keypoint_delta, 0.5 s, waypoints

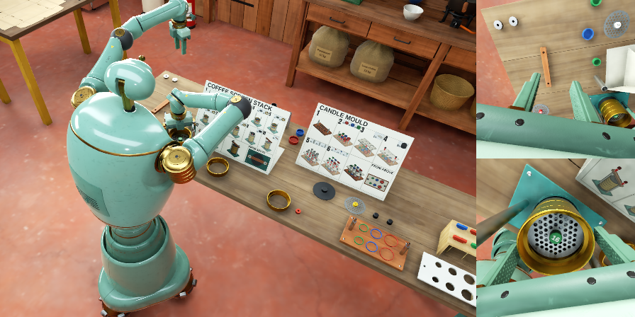R -180 1178 1199, 0 100 -1, 96 0 28, 110. L -209 978 1589, -1 100 1, 61 1 -79, 46. Base. Camera 1290, 5 74 67, 100 -7 0

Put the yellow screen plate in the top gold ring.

R508451494500501500500500500 L500499499 B500500500
